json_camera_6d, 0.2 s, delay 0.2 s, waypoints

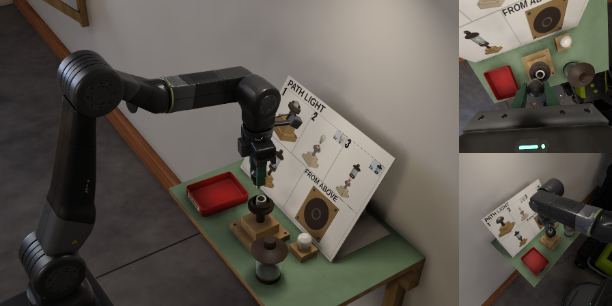R 67 53 1512, 2 77 63, 31 60 -74, 33. Camera 1167, 0 -78 -62
{"arm": {"position": [0.067, 0.053, 1.512], "rotation": [0.952, -0.205, 0.227, 0.305, 0.598, -0.741], "gripper": 0.033}}

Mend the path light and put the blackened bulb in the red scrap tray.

{"arm": {"position": [0.047, 0.032, 1.533], "rotation": [0.925, -0.311, 0.218, 0.369, 0.605, -0.705], "gripper": 0.025}}
